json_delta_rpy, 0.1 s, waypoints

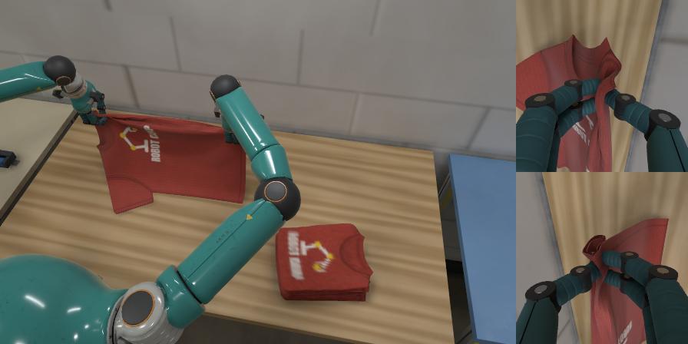R 659 -229 225, 36 2 -93, -93 -6 -36, 0, tips 0 -7 143, 12 8 144, -12 7 144. L 632 186 226, 36 2 -93, 93 6 36, 1, tips 0 10 144, 12 -9 145, -12 -8 144. Base. Camera -154 -503 1049, 63 17 -76, 25 -97 -1

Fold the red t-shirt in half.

{"right": {"position": {"x": 0.3, "y": 0.4, "z": 16.8}, "rotation": {"roll": -0.2, "pitch": 1.1, "yaw": 0.0}, "thumb": {"thumb_x": 0.0, "thumb_y": 21.1, "thumb_z": -12.9}, "index": {"index_x": 0.0, "index_y": -16.9, "index_z": -8.2}, "middle": {"middle_x": 0.0, "middle_y": -16.3, "middle_z": -8.0}}, "left": {"position": {"x": 0.5, "y": 0.0, "z": 16.7}, "rotation": {"roll": 0.0, "pitch": 0.7, "yaw": 0.0}, "grip": 0.00, "thumb": {"thumb_x": 0.0, "thumb_y": -24.0, "thumb_z": -14.0}, "index": {"index_x": 0.0, "index_y": 18.5, "index_z": -8.8}, "middle": {"middle_x": 0.0, "middle_y": 17.2, "middle_z": -8.7}}}
